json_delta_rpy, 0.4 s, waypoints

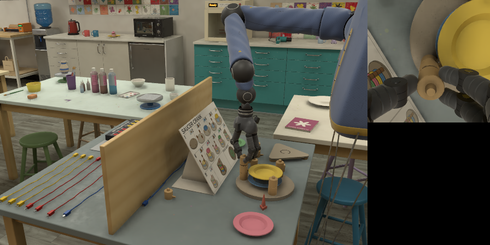R 490 58 125, -1 3 -100, -84 54 2, 24, tips 0 -24 176, 15 21 177, -15 24 178. Base. Camera 229 1478 786, 33 -88 -34, -94 -34 -2

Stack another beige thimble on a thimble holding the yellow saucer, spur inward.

{"arm": {"position": {"x": -0.4, "y": -0.4, "z": -2.9}, "rotation": {"roll": 0.1, "pitch": 0.0, "yaw": 0.0}, "grip": 0.06, "thumb": {"thumb_x": 0.0, "thumb_y": 7.1, "thumb_z": -2.1}, "index": {"index_x": 0.0, "index_y": -4.6, "index_z": -1.6}, "middle": {"middle_x": 0.0, "middle_y": -7.2, "middle_z": -2.0}}, "base": {"forward": 0.2, "left": -0.2, "turn_left": 0.0}}
